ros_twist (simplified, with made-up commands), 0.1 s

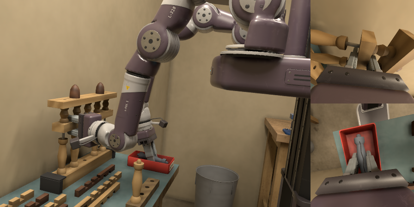R 359 -175 31, -35 1 -94, 1 100 0, 27. L 579 85 190, 97 -26 1, 0 3 100, 28. Base. Camera 97 793 382, 27 -95 -13, -96 -28 9

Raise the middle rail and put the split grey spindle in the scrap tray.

right_twist: {linear: {x: -0.001, y: -0.006, z: -0.014}, angular: {x: 0.00, y: 0.00, z: 0.00}}
right_gripper: {position: 0.042}
left_twist: {linear: {x: 0.000, y: 0.000, z: 0.000}, angular: {x: 0.00, y: 0.00, z: 0.00}}
left_gripper: {position: 0.000}
cmd_vel: {linear: {x: 0.000, y: 0.000}, angular: {z: 0.00}}
